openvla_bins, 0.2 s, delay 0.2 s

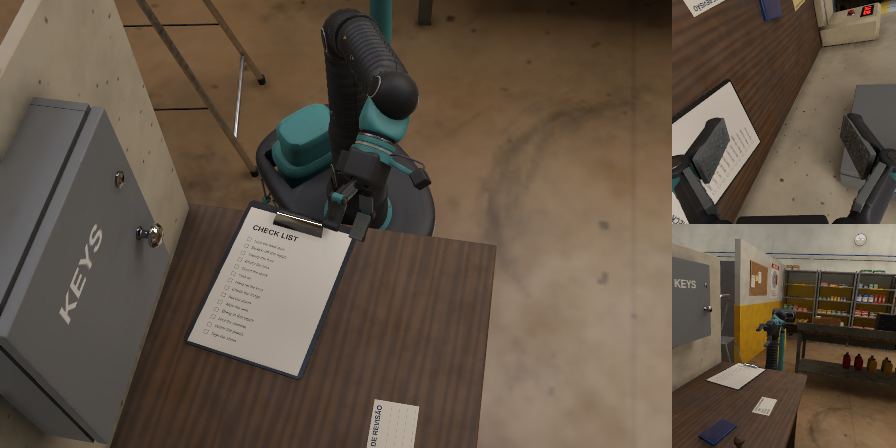R 11 17 1278, -34 94 -2, -39 -16 -91, 96. Camera 2210, -4 -52 -85

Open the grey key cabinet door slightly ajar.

100 122 113 113 119 150 255
